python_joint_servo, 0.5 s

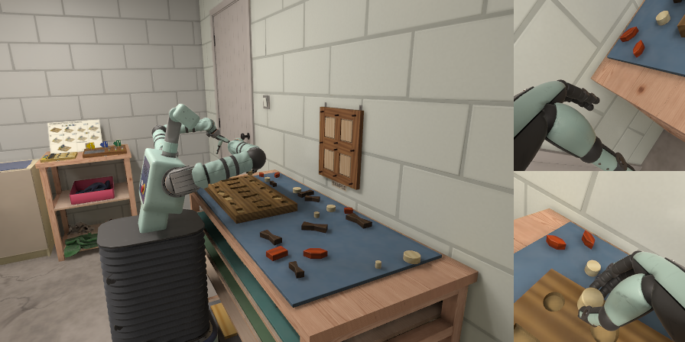R joints 113 30 -75 97 86 -87 131, 533 136 94, 0 36 -93, 100 0 0, 21, tips 14 22 104, 18 55 105, 4 55 104. L joints 96 116 -74 103 131 -67 14, 498 461 145, 0 -1 -100, -97 25 0, 81, tips 13 10 103, 18 -89 104, 3 -90 105. Torso joints 141. Base. Camera -102 -1464 568, 37 89 -27, 92 -40 -3
right.servo_j([1.971, 0.516, -1.306, 1.693, 1.493, -1.521, 2.280])
right.gripper.move(0.021)
right.move_thumb(0.014, 0.022, 0.104)
right.move_index(0.018, 0.055, 0.105)
right.move_middle(0.004, 0.055, 0.104)
left.servo_j([1.672, 2.024, -1.283, 1.798, 2.287, -1.177, 0.240])
left.gripper.move(0.081)
left.move_thumb(0.013, 0.010, 0.103)
left.move_index(0.018, -0.089, 0.104)
left.move_middle(0.003, -0.090, 0.105)
torso.move(0.141)
base.move(0.000, 0.000, 0.000)

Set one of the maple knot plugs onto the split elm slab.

right.servo_j([1.968, 0.524, -1.304, 1.702, 1.492, -1.519, 2.280])
right.gripper.move(0.006)
right.move_thumb(0.016, 0.037, 0.100)
right.move_index(0.017, 0.045, 0.102)
right.move_middle(0.004, 0.052, 0.104)
left.servo_j([1.673, 2.023, -1.278, 1.805, 2.280, -1.181, 0.253])
base.move(0.000, 0.042, 0.000)
